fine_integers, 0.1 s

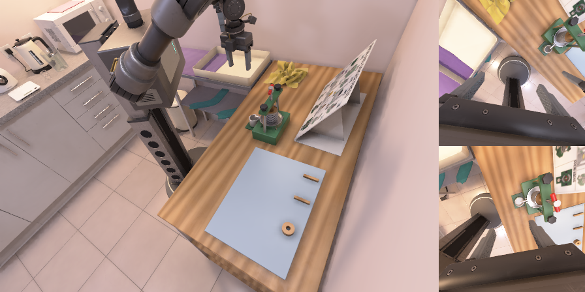R 424 -73 322, 0 0 -100, 84 -54 0, 70. L 367 122 413, 0 0 -100, 0 -100 0, 110. Camera 484 -844 766, -19 63 -76, 98 7 -19
42414,-7257,32155,27549,15085,-92,7010,36720,12162,41321,-31412,-14,19,11000

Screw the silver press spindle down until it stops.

done
